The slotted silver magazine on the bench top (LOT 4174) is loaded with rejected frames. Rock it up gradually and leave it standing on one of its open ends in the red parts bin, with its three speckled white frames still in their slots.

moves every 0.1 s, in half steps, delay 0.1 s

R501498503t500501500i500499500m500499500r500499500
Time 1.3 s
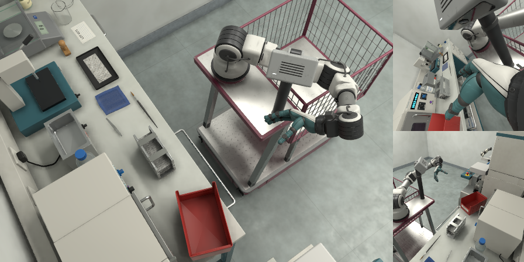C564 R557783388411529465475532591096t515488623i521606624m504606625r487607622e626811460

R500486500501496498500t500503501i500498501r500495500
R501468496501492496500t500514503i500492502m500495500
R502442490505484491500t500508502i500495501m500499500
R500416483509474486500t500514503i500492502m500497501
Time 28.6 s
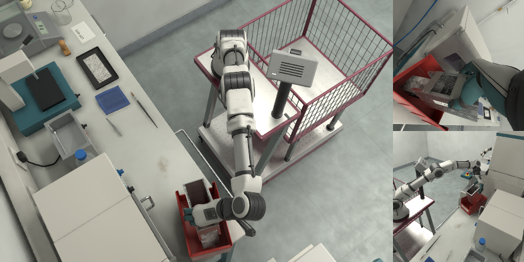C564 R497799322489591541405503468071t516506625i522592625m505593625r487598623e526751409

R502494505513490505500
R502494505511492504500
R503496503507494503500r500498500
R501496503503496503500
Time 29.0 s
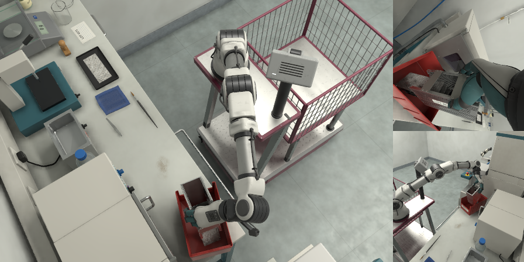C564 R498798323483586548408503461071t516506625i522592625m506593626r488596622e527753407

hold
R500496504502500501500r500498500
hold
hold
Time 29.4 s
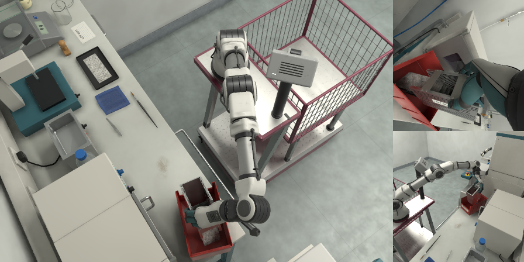C564 R498798323482586548408503460071t516506625i522592625m506593626r488594622e528753407

Rr500498500
hold
hold
R500496504
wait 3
R500494504504498501500
R500492504505498504500
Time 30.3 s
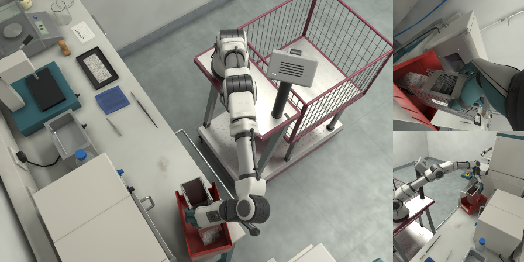C564 R498799323482586548408503460071t516506625i522592625m506593626r488594622e528753407

R502492505507496505500t499533495m499487499r501497500e514506497
R502492505511492506500
R504490506512490509500
R502490507514490509500
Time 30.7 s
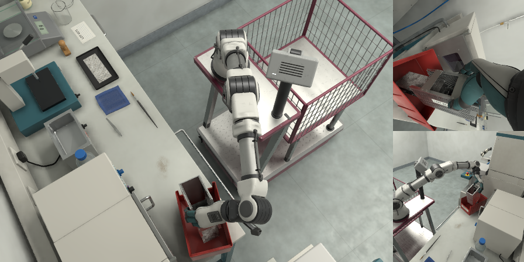C564 R498798324477582552410502457071t516506625i522592625m505593626r488593622e530754407

R502490507514490509500
R502494505512490507500
R504494508512490507500
R504494508514490509500
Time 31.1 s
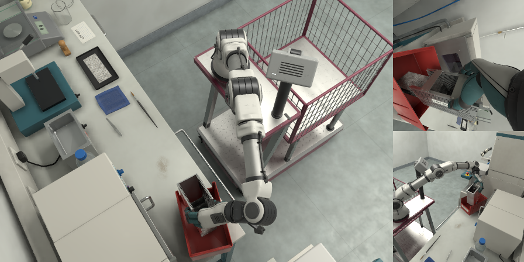C564 R497797325468576557413501450071t516506625i522592625m505593626r488593622e532755407

R502494507512490509500
R500496504511492506500
R500494504507494505500
R502496505505496504500
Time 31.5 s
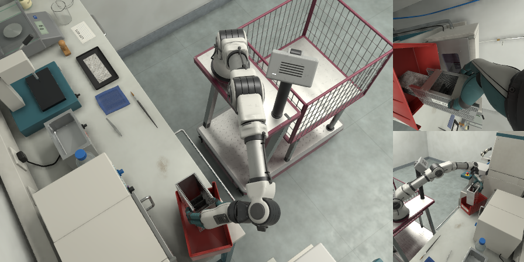C564 R497796326460569561417501444071t516506625i522592625m505592626r488593622e534755407

hold
hold
hold
R502502501503500503500
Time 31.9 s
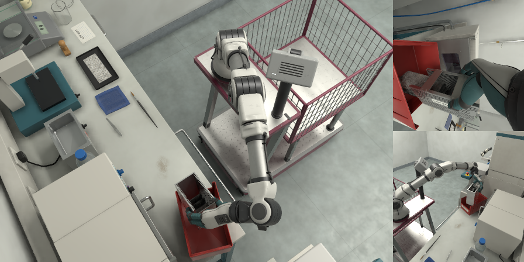C564 R497796326458567562418501443071t516506625i522592625m505592626r488593622e534754407

R504510500505500504500
R507522498509498505500
R507530498510498508500
R508538496512498509500
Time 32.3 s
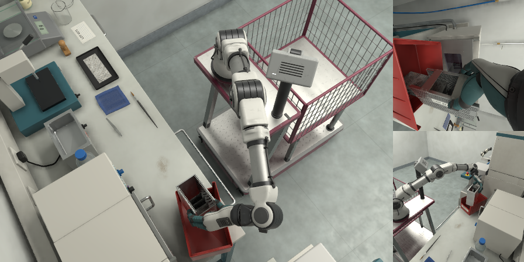C564 R498801325456563564418501442071t516506625i522592625m505592626r488593622e535758405

R508540495510498508500
R508542495508500507500
R505540498506500507500
R503536499505500504500
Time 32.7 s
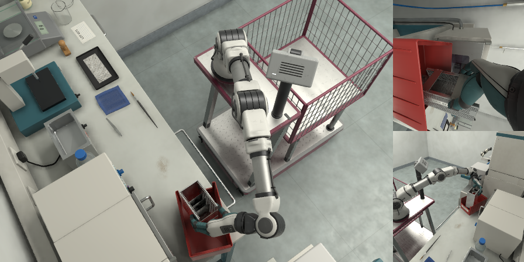C564 R500810324452556568419501442071t516506625i522592625m505592626r488593622e537767401

R504532501
R503526503502500501500
R501522503
R499516502
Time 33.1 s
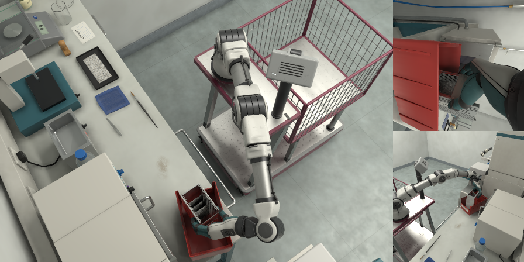C564 R500818323452554569419501442071t516506625i522592625m505592626r488593622e538771400

R501514503
R501510503
R501508503
R501504503
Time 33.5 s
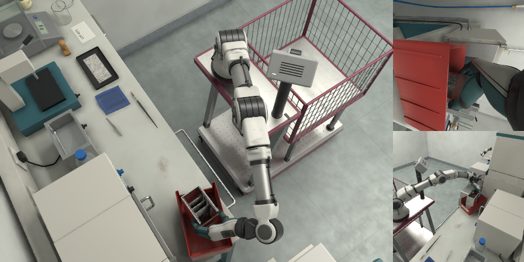C564 R500822323452554569419501442071t516506625i522592625m505592626r488593622e538773399

R501500503
R500498504
hold
hold
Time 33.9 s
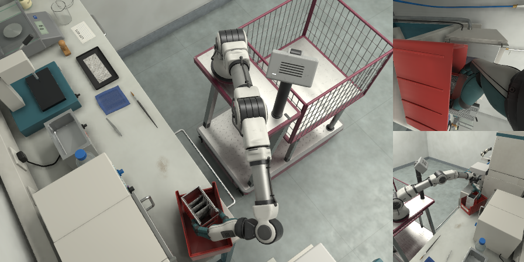C564 R500822323452554569419501442071t515506625i522592625m505593626r488593622e537773399

hold
R499498502t500517499i500490501m500493500r500498500
Rt501500500i500500501m501500500r500500501
Rt500498500i500502500m500502500r500502500
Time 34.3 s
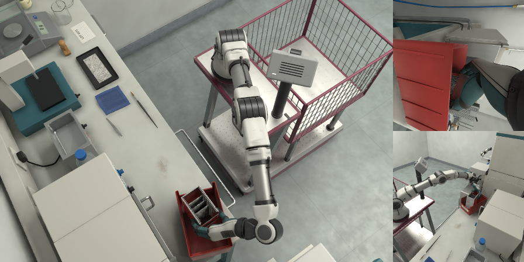C564 R500823323452554569419501442072t515506624i522593626m505593626r488593622e537773399

Rt500496500i500504500m500504500r500505500
Rt500489500i500508500m500508500r500508499
Rt500491500m500506500r500505499
Rt500496499i499500499m499501499r499499499
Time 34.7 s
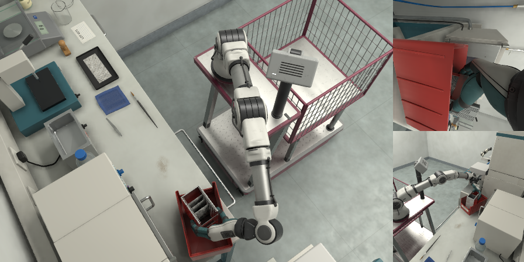C564 R500823323451554569419501442088t515497625i522600626m505599626r488600622e537774399

Rt500502500i499495500m499496500
Rm499496500
Rm500498500
R499494502t500494499i500504500m500506499r500506500
R496490499
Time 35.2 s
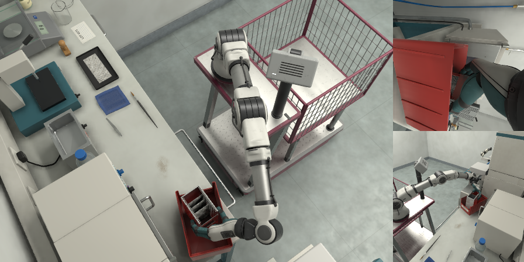C564 R500823323451554569419501442085t515497625i521597626m504596626r487597621e537774399

R496490499t500495500i500505500
R497494501m500502500
R499492502
R502482501
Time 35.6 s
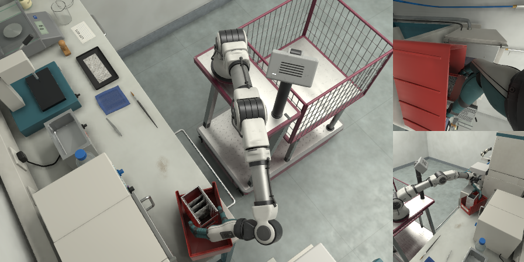C564 R499822323451554569419501442096t515491624i521602625m504603625r487603621e537775399

R504464500498500499500t500497499i500505498m500503500r500504500
R505444498494500498500
R503424499488500493500e501464513
R499410504480500486500
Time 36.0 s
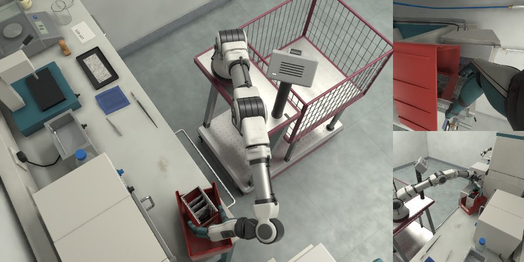C564 R500815322452555568419501442096t515489623i521602625m504605625r487606621e537773399

R499408508477500483500
R496418511480500484500
R497436509487500489500
R497456507491500495500
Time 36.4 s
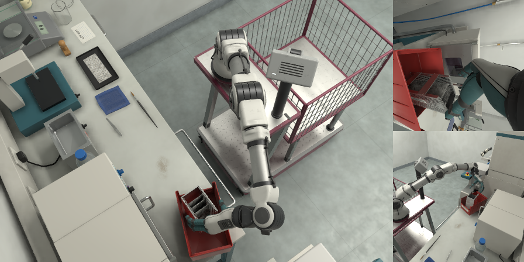C564 R499797322459570558419501442096t515488623i521602625m504606625r487607621e534757405

R498474506
hold
hold
hold
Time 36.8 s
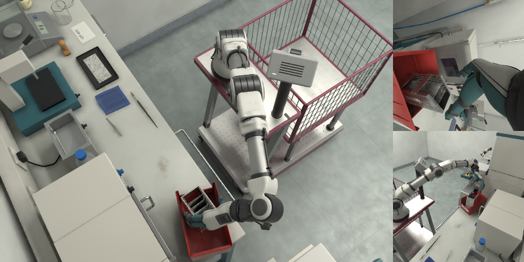C564 R499792323461573556419501442096t515488623i521602625m504606625r487607621e533754407

hold
hold
hold
hold
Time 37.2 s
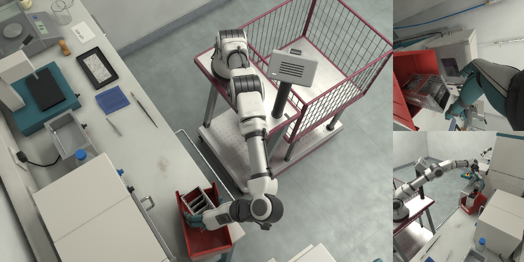C564 R499792323461573556419501442096t515488623i521602625m504606625r487607621e533754407

hold
hold
hold
hold
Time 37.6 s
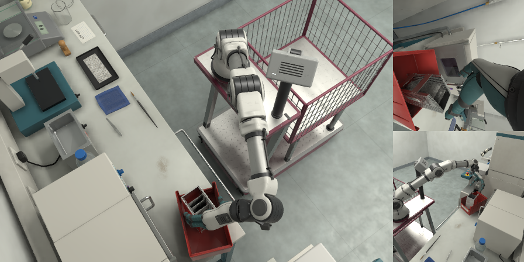C564 R499792323461573556419501442096t515488623i521602625m504606625r487607621e533754407

done
